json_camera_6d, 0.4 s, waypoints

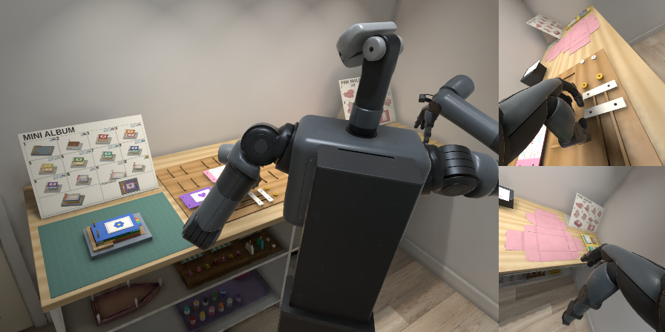R 617 -120 1246, -7 85 52, 21 -50 84, 96, tips 17 -13 122, 29 106 123, 6 107 125, -18 107 121. L -4 94 1390, -7 86 51, -63 36 -69, 12, tips 18 -27 107, 26 -66 109, 6 -44 75, -13 -40 67. Base. Camera 847, 7 -85 -52
{"right": {"position": [0.617, -0.120, 1.246], "rotation": [-0.974, -0.171, 0.147, 0.215, -0.500, 0.839], "gripper": 0.096, "thumb": [0.017, -0.013, 0.122], "index": [0.029, 0.106, 0.123], "middle": [0.006, 0.107, 0.125], "ring": [-0.018, 0.107, 0.121]}, "left": {"position": [-0.004, 0.094, 1.390], "rotation": [0.775, 0.371, -0.512, -0.628, 0.359, -0.691], "gripper": 0.012, "thumb": [0.018, -0.027, 0.107], "index": [0.026, -0.066, 0.109], "middle": [0.006, -0.044, 0.075], "ring": [-0.013, -0.040, 0.067]}, "base": [0.000, 0.000, 0.000]}

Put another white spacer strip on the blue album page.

{"right": {"position": [0.617, -0.121, 1.246], "rotation": [-0.974, -0.171, 0.147, 0.215, -0.500, 0.839], "gripper": 0.096, "thumb": [0.017, -0.013, 0.122], "index": [0.029, 0.106, 0.124], "middle": [0.006, 0.107, 0.125], "ring": [-0.018, 0.107, 0.121]}, "left": {"position": [0.005, 0.091, 1.395], "rotation": [0.717, 0.400, -0.571, -0.694, 0.332, -0.639], "gripper": 0.012, "thumb": [0.018, -0.027, 0.107], "index": [0.025, -0.066, 0.109], "middle": [0.006, -0.044, 0.075], "ring": [-0.013, -0.041, 0.067]}, "base": [0.000, 0.000, 0.000]}
